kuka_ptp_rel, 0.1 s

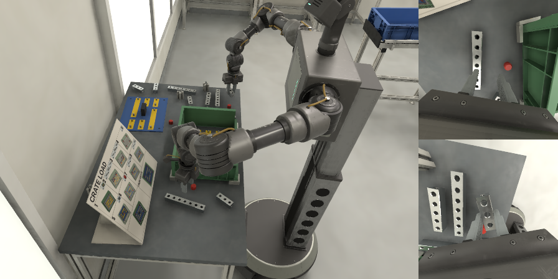R joints 85 68 -121 110 -56 -13 11, 381 -466 63, 1 0 -100, -89 -46 -1, 24. L joints 88 38 -115 100 -64 -6 131, 495 289 93, 0 0 -100, -35 -94 1, 42. Torso joints 873. Base. Camera 345 1063 1096, 7 -73 -68, -99 -14 5

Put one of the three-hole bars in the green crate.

R: GRIP(1.4)
L: PTP_REL {A1 -1.34, A2 0.44, A3 -0.04, A4 -1.62, A5 0.97, A6 -0.72, A7 0.44}
